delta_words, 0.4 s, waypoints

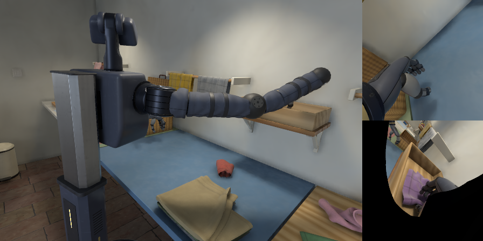R 487 190 928, 2 97 24, -47 -20 86, 33, tips 15 23 125, 21 71 125, 4 71 125, -13 71 122, -27 73 109. L -133 446 1312, 14 99 9, -84 17 -52, 49, tips 15 -15 124, 21 -79 125, 4 -79 125, -12 -80 121, -28 -82 109. Base. Camera 556, 1 27 96, 100 -5 0

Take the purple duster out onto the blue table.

R left 4 up 30 tipnear 1 cw 3 tipright 1 open 1t500500500i500501500m500501501r500499500l500500500 L right 0 open 1t500500500i500500500m500501500r500500500l500500500 B500500500
